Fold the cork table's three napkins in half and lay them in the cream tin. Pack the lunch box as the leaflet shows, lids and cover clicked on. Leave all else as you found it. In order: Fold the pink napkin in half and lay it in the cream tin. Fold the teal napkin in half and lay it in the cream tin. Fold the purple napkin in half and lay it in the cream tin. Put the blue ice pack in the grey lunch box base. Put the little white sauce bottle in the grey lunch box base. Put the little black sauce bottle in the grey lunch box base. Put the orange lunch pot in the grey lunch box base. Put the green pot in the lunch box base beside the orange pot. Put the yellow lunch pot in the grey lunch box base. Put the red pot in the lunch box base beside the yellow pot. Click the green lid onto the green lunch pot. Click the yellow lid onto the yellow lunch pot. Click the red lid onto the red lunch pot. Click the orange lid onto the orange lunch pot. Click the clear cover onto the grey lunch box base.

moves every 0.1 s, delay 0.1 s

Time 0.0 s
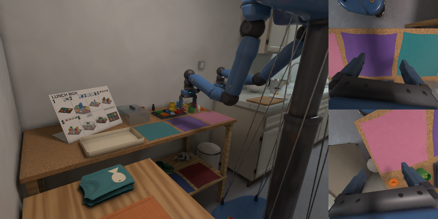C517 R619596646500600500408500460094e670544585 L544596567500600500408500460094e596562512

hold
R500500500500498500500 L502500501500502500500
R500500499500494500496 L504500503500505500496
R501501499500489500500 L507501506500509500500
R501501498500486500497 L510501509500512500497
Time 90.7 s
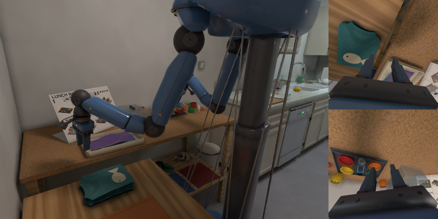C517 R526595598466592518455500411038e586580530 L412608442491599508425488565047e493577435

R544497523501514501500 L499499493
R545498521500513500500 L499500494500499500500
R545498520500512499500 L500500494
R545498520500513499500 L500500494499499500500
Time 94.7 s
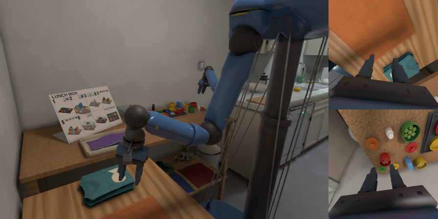C517 R583591679481593533413500451035e604569586 L479608385488599502402488518047e548577421

B483461563
B484465557
B485469551
B487474544
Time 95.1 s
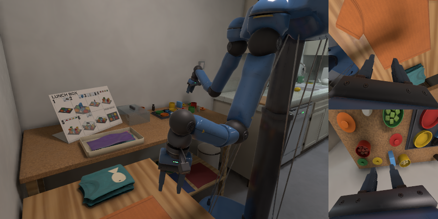C517 R558591684476593529424500436035e596569597 L512608376488599500401488499047e574577424

B490479535
B493485525
B495491515
hold
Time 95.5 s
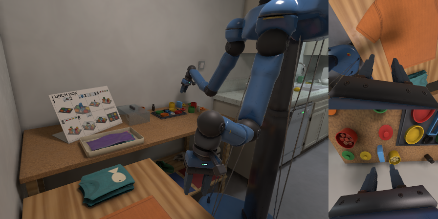C517 R544591685473593526430500428035e591569603 L530608373488599498401487489047e588577428

hold
hold
hold
hold
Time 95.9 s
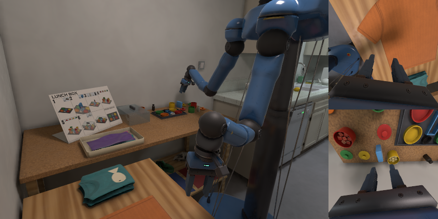C517 R544591684473593526431500428035e590569603 L530608373488599499401488489047e589577429

hold
R500501501 L500500501
R500505500e500506500 L500506500e500506500
R500513499e500514500 L500514499e500514500
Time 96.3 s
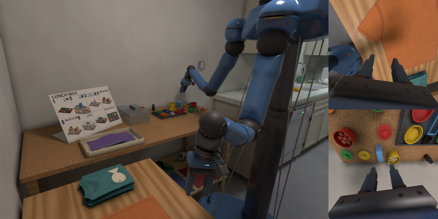C517 R544592685473593526431500428035e590569603 L530608373488599498401488489047e589577429

R500520499e500520499 L500521499e500520500
R500523500e500521499 L500523500e501521501
R500523500e500521499 L500522501e501521501
R500518501e500520501 L500517500e500520500
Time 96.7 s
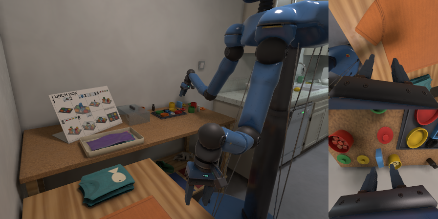C517 R544601685473593526431500428035e590577603 L530618373488599499401488489047e589585429

R500510500e499515502 L500510500e499515499
hold
hold
R501500500
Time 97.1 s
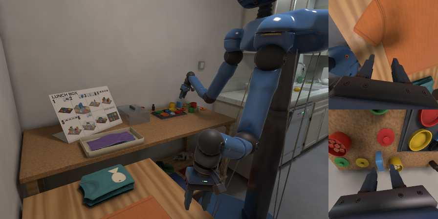C517 R544605685473593526431500428035e590583603 L530622373488599498401488489047e589591429

L501501500
hold
R499502502
R499505505500501500500
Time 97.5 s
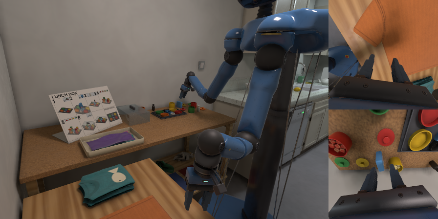C517 R544605685473593526431500428035e590583603 L530622373488599498401488489047e589591429

R498508509
R497511512500501500500
R497514512500502500500
R497515510500502500500
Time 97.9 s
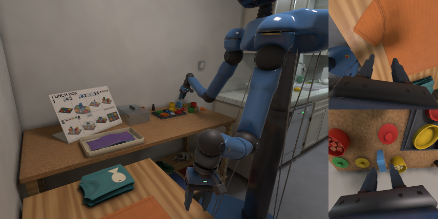C517 R543609689473593526429500429035e590582605 L530622373488599499401488489047e589591429

R497515509500501500500
R496515507
R495516506
R495517505
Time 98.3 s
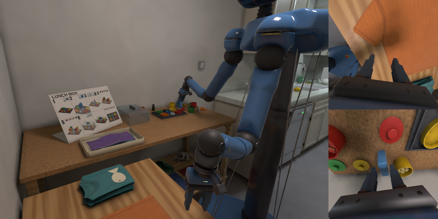C517 R541616693474593527428500430035e589581607 L530622373488599498401488489047e589591429

R496516503
R497512502
R498507501
hold
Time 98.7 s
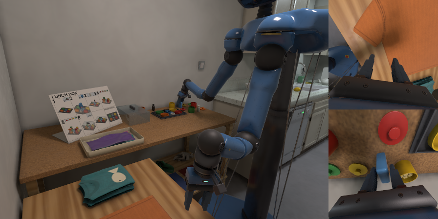C517 R539623694474593527428500430035e588580607 L530622373488599498401488489047e589591429

hold
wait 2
R500500500500500500497
hold
hold
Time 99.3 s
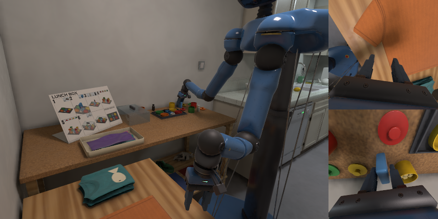C517 R539623694474593527428500430035e588580607 L530622373488599498401488489047e589591429

R500499500500500500497
hold
R500500500500500500497
R500500500
R500500500500500500497
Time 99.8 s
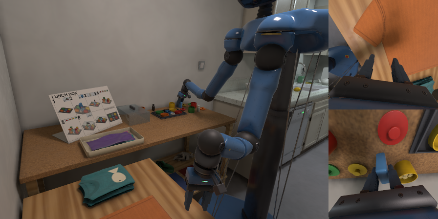C517 R539623694474593527428500430028e588580607 L530622373488599498401488489047e589591429

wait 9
R500500500500500500496
hold
hold
hold
hold
R500490500500500500505
R500480499
R497476492500501500500
R493477483500502500500
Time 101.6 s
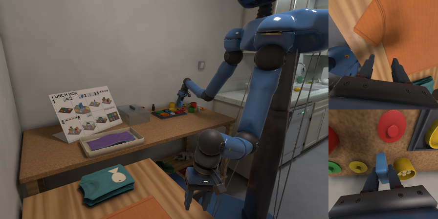C517 R539619694474593527428500430028e588580607 L530622373488599498401488489047e589591429

R489483473500503500500
R486489465500503500500
R484494464500503500500
R483497466500503500500
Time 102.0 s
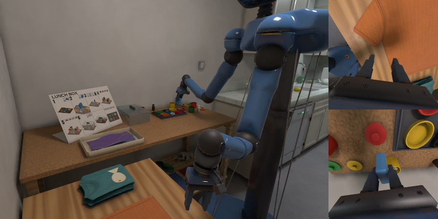C517 R535611683475593528426500433028e587583601 L530622373488599498401488489047e589591429

R483499467499503500500
R482500467499503500500
R481500467500503500500
R482499466500503500500
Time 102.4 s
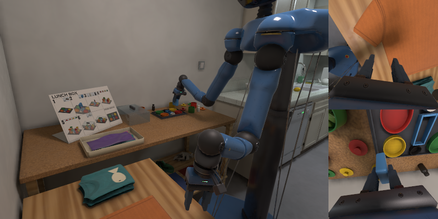C517 R527611668477593529422500437028e585587592 L530622373488599498401488489047e589591429

R482499466500503501500
R481500467500503501500
R482502468500503500500
R484503470499503500500
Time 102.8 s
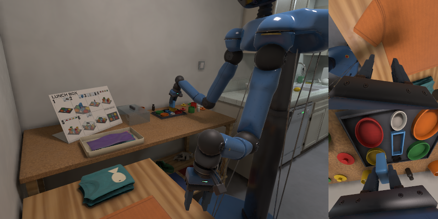C517 R519611653478593531419500441028e584589584 L530622373488599498401488489047e589591429

R488505477499502500500
R492507485500501500500
R496505493500501500500
R499501498
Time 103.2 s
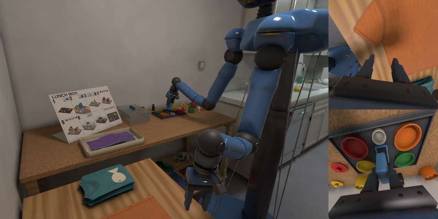C517 R513613642479593531417500444028e584590580 L530622373488599498401488489047e589591429

hold
hold
R500502500
R500504500
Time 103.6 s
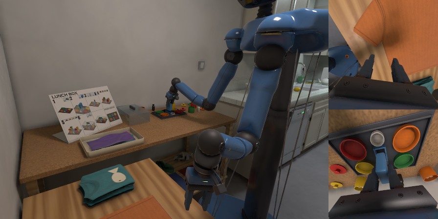C517 R513613642479593531417500444028e584590579 L530622373488599498401488489047e589591429

R501506500
R501507500
R501508500
R501509500
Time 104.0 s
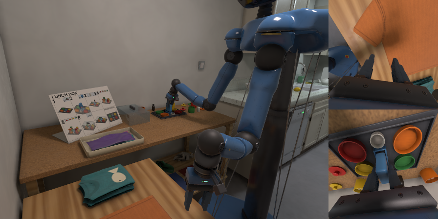C517 R513616642479593531417500444028e585591579 L530622373488599498401488489047e589591429

R500509500
R500508500
R500506500
R500504500
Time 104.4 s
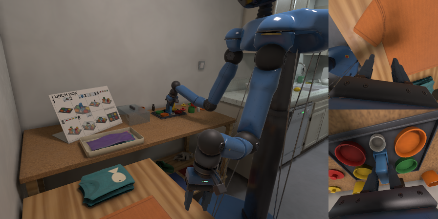C517 R513620642479593531417500444028e586591578 L530622373488599498401488489047e589591429

hold
hold
R500501500500499500514
hold
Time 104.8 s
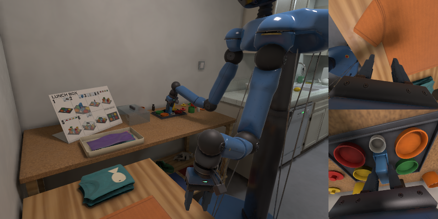C517 R513621642479593531417500444028e586591578 L530622373488599499401488489047e589591429

hold
hold
hold
hold
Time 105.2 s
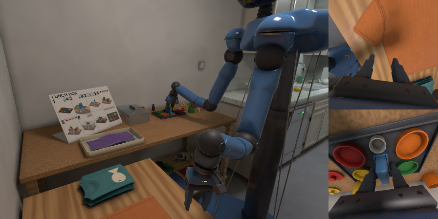C517 R513621642479593531417500444042e586591578 L530622373488599498401488489047e589591429

hold
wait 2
R502488497
R505477493
R509474491500501500500
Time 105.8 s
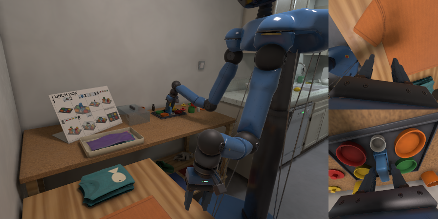C517 R514618641479593531417500444042e586591578 L530622373488599498401488489047e589591429

R515477491501501501500
R527483494502500501500
R540490500502500501500
R546494505502500501500
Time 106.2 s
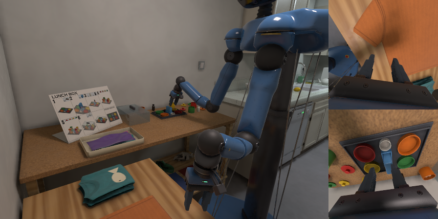C517 R523609638478592533417500444042e590593576 L530622373488599499401488489047e589591429

R546497509502501501500
R544499511
R541500512500502500500
R540501513500502500500
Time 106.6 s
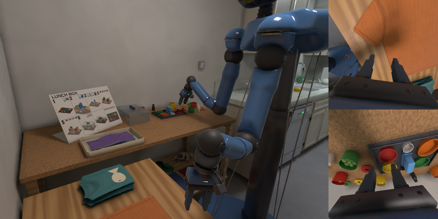C517 R543608642476591535417500445042e601595570 L530622373488599499401488489047e589591429

R541501514500502500500
R542501515500502499500
R541501515500503499500
R540501515
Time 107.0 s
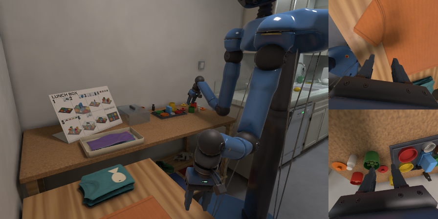C517 R561608648478591535415500448042e606596567 L530622373488599499401488489047e589591429

R538502516501502500500
R536506517501502500500
R533511518500502499500
R525511516500502499500
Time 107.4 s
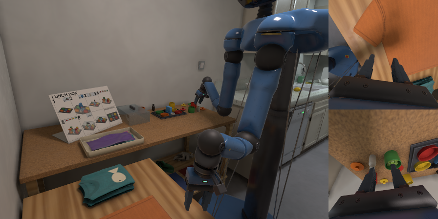C517 R578610656478591537413499450042e608596567 L530622373488599499401488489047e589591429

R516510512
R508506506
hold
hold
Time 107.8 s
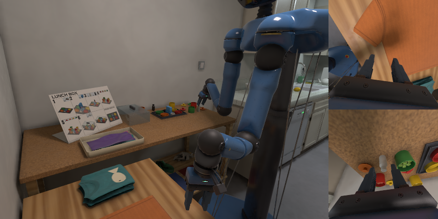C517 R584614660479591537413500451042e609596568 L530622373488599498401488489047e589591429

hold
hold
R499504502
R498509504
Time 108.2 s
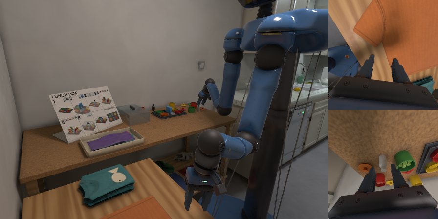C517 R584614660479591537413500451042e609596568 L530622373488599498401488489047e589591429

R497513506
R496516507
R496517507
R496516506
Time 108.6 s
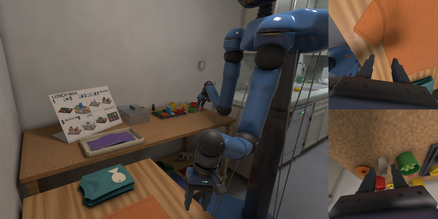C517 R582620663480591537413500451042e609596568 L530622373488599498401488489047e589591429

R497513505
R498509504
hold
R500501500
